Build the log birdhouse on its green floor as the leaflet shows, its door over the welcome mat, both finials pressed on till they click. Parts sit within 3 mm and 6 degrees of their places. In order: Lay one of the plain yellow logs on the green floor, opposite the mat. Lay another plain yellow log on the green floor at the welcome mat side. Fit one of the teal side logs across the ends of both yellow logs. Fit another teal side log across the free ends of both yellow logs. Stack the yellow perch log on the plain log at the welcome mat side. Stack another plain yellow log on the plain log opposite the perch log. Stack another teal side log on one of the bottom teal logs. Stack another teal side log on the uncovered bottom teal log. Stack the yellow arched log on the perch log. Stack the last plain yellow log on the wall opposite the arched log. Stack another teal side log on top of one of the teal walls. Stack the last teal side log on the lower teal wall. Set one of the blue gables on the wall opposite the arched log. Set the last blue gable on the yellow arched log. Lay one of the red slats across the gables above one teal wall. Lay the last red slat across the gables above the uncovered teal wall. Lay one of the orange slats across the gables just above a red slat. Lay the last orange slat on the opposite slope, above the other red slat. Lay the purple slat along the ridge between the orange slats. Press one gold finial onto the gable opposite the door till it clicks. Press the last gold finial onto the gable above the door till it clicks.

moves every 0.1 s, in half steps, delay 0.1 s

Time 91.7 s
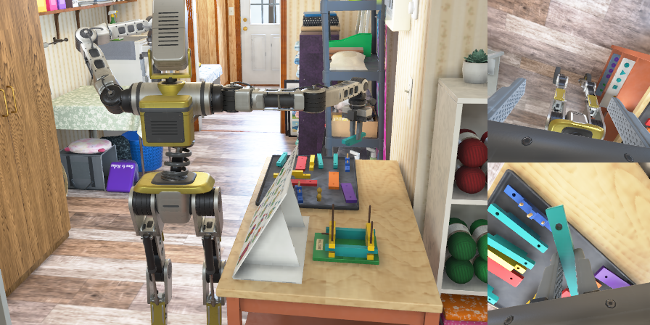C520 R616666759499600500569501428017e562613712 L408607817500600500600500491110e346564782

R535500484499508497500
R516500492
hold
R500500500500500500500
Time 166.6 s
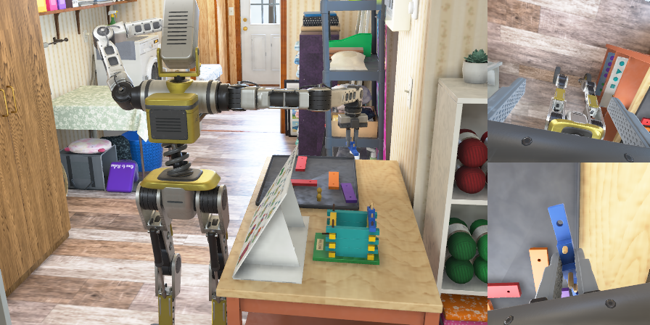C520 R609673758500600500600500508017e563612700 L424607829500600500598500481110e359564800

R497458391500478500500e459490425
R496454393499478502500e458496433
R498454393499478502500
R498460393500478500500
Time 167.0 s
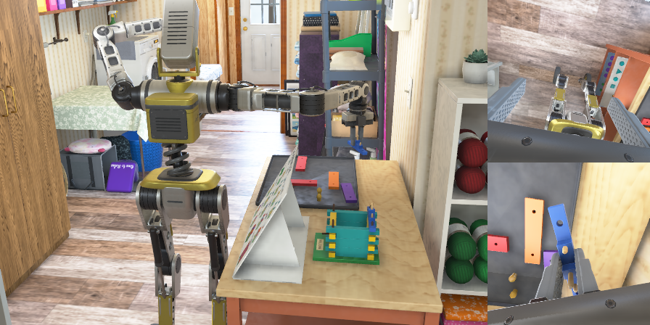C520 R609664735500600500597500524017e554610685 L424607828500600500598500481110e359564800

R497472406498482499500
R499484424498486499500
R500494446499490502500e482500482
R499498465499492502500e489504489
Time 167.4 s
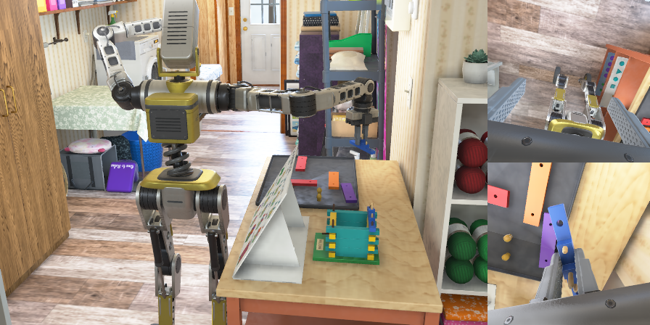C520 R608659717500600500593500536017e547609677 L424607828500600500598500481110e359564800

R500498483
hold
hold
hold
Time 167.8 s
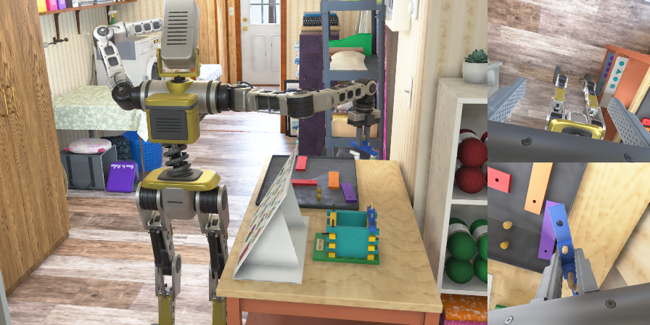C520 R608658713500600500592500538017e547609676 L424607829500600500598500481110e359564800

B499500497
B497500487
B494500473
R500500496 B491500459
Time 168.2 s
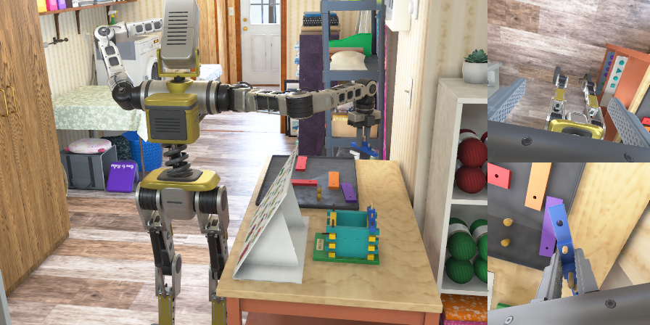C520 R607658706500600500594500535017e545609671 L428607828500600500597500477110e361564802

B488501448
R499500497 L503500499 B485501438
R498500499 B484501431
R499500497 B483501426
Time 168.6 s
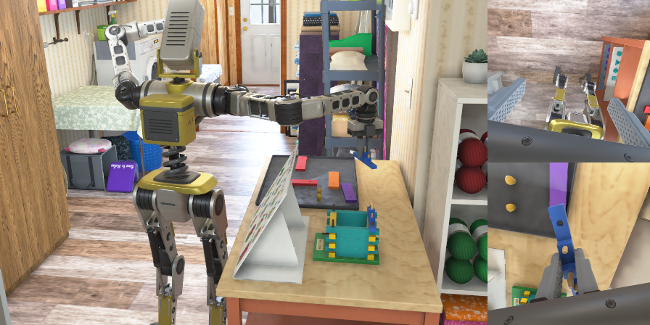C520 R599658670500600500598500518017e531609648 L444607823500600500592500461110e374564808

B483501424
B483501426
B484501430
B486501437
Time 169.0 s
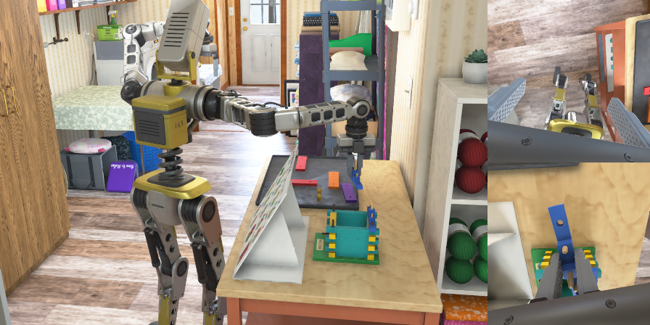C520 R580659629500600500600500496017e509609622 L462607812500600500581500441110e391564814

B488501446
R501500503 B490501458
L499500502 B493500471
R501500503 B497500485
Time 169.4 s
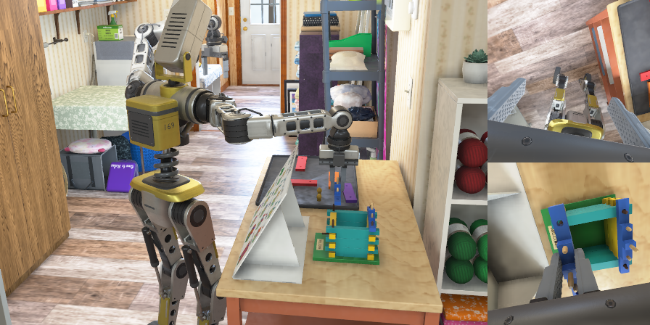C520 R564659608500600500598500483017e493609610 L472607804500600500573500431110e401564815

R503500503 L499500502
hold
hold
hold
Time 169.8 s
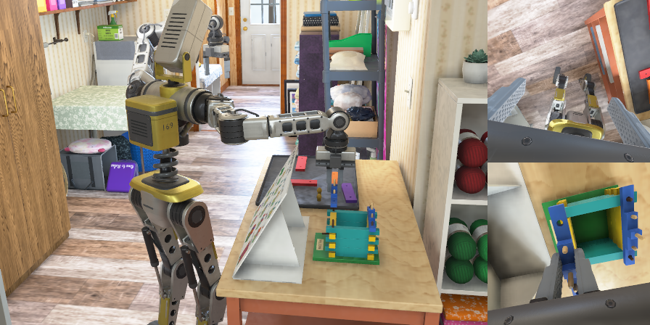C520 R564659607500600500598500482017e492609610 L472607804500600500572500431110e402564815

R500500500
hold
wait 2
R500528500
R499556502
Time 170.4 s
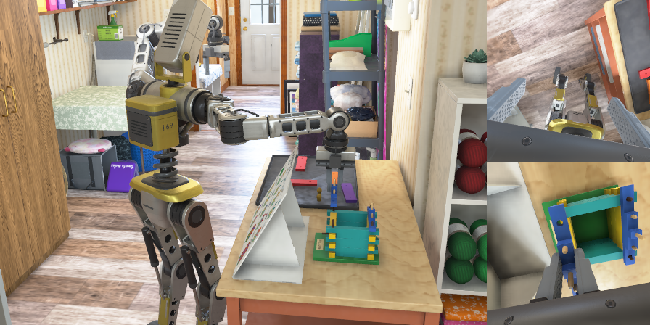C520 R564659607500600500598500482017e492609609 L472607804500600500572500431110e402564815

R499554502
R500536500
R500524500
R500522500
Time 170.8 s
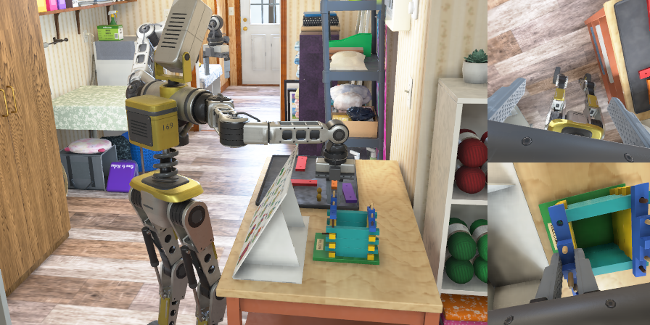C520 R564669607500600500598500482017e492611609 L472607804500600500572500431110e402564815

R500526500
R502530501e503516499
R502524501
R499514502
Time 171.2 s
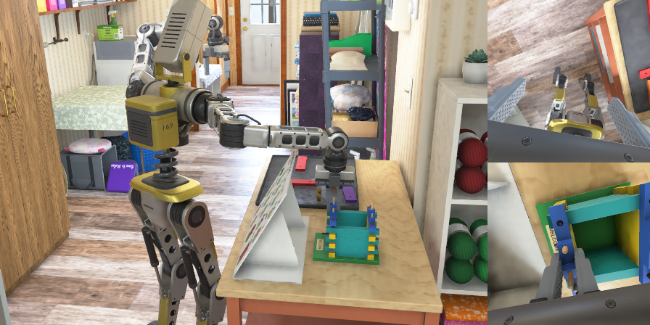C520 R564675607500600500598500482017e492613609 L472607804500600500572500431110e402564815

R499506502
hold
hold
R500500500500502500510
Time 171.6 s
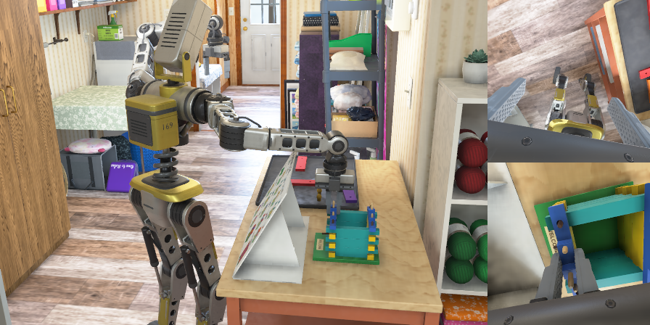C520 R564676607500600500598500482017e492614609 L472607804500600500572500431110e402564815

R500500500500502500509
hold
R500500500
R500496500
R500474500
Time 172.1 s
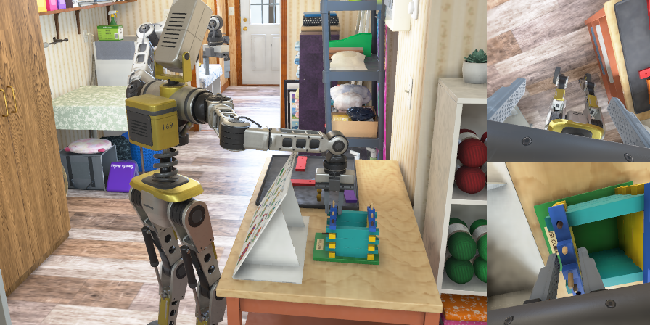C520 R564676607500600500598500481026e492614609 L472607804500600500572500431110e402564815

R502450505500502500500
R509438530500512500500
R519438560500526500500
R531458593500536500500e537494509
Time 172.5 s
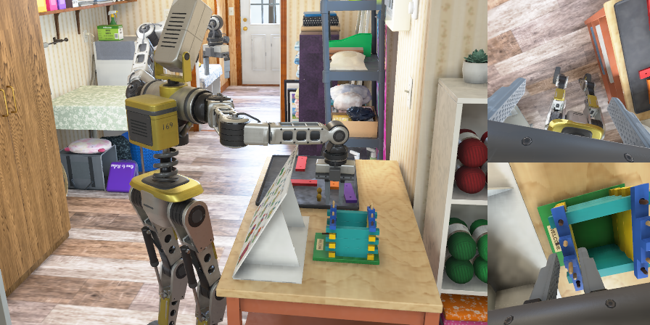C520 R565666612500600500597500475026e494610610 L472607804500600500572500431110e402564815

R539482615500542500530e557504515
R543496628500542500500e565502520
R540500629500544500500e572504525
R529506631500544500500
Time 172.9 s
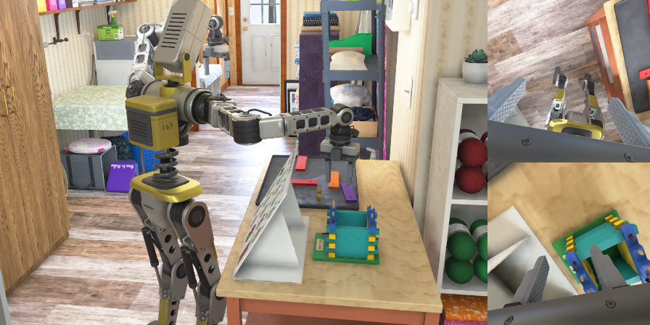C520 R573662636500600499585500448056e507610614 L472607804500600500572500431110e402564815

R516510634501544498500
R504522633502544501500
R496528632502544501500
R486536628500544500500
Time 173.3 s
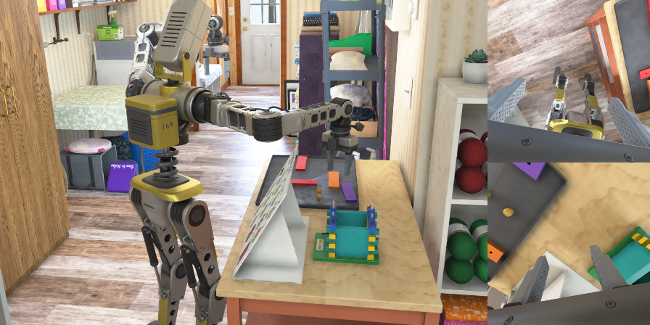C520 R576665664500600500564500423056e521611622 L472607804500600500572500431110e402563815

R481542626501544498500
R475544624501544498500
R469544623502544501500
R465544624502544501500
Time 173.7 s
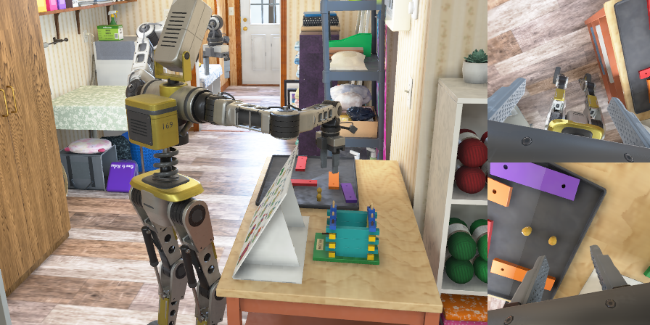C520 R572674691500600499537499407056e534613633 L472607804500600500572500431110e402563815

R461542622500544500500
R455538620500544500500
R452534617501544498500
R455526600501538498500
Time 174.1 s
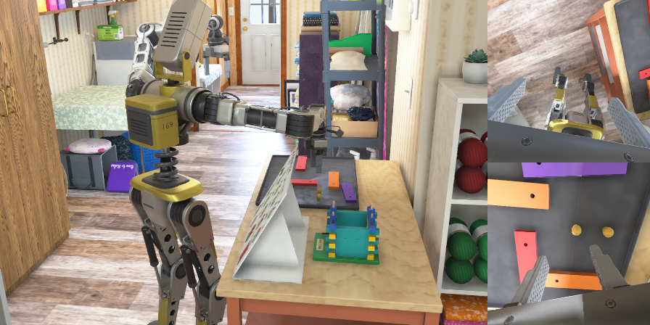C520 R563682718500600499506499400056e546619651 L472607804500600500572500431110e402563815

R461518579502530501500
R473510556502522501500
R483504536500514500500e511500531
R492500519500506500500
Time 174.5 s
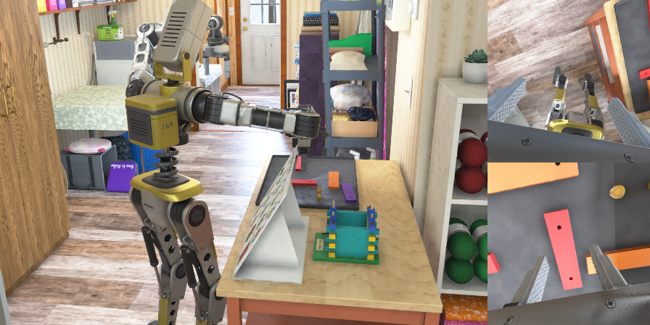C520 R555686733500600500485500401056e550622663 L472607804500600500572500431110e402564815

R498498506
hold
hold
R496526500
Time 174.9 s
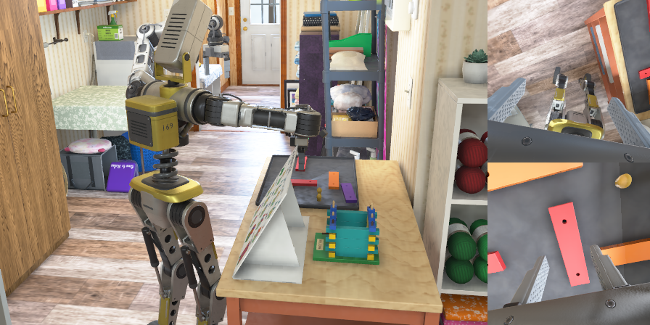C520 R555686734500600500484500401056e550621663 L472607804500600500572500431110e402564815

R489550500
R486562498
R487558499
R491548501500498500500
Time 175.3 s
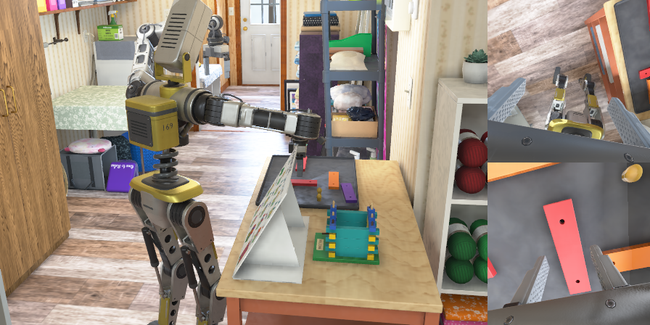C520 R552696734500600500484500401056e550625664 L472607804500600500572500431110e402564815

R497536501
R500522500
R500512500
R500506500
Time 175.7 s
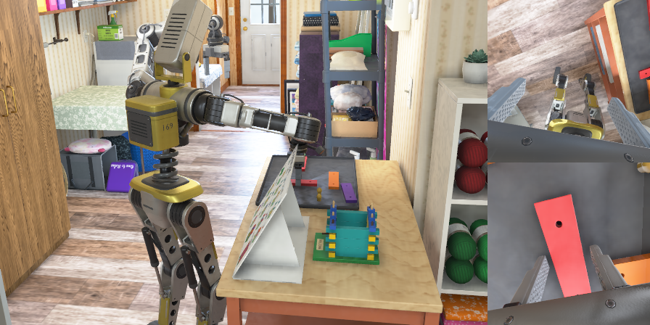C520 R552703734500600500485500401056e550628665 L472607804500600500572500431110e402564815

hold
hold
R500500500500500500460
R500500500500500500460
